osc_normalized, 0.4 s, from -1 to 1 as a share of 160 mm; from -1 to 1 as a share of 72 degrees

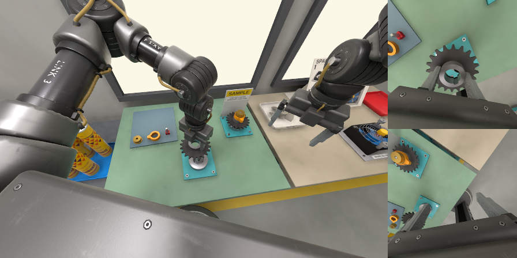R 420 -222 1106, 0 0 -100, -42 -91 0, 110. L 393 71 974, 0 1 -100, -37 -93 -1, 55. Camera 123 15 1436, 59 13 -80, 22 -98 0

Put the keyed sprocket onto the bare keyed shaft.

[0.000, 0.000, 0.000, 0.000, 0.000, 0.000, -1.00, -0.057, -0.076, -0.163, -0.006, -0.003, 0.033, 0.18]
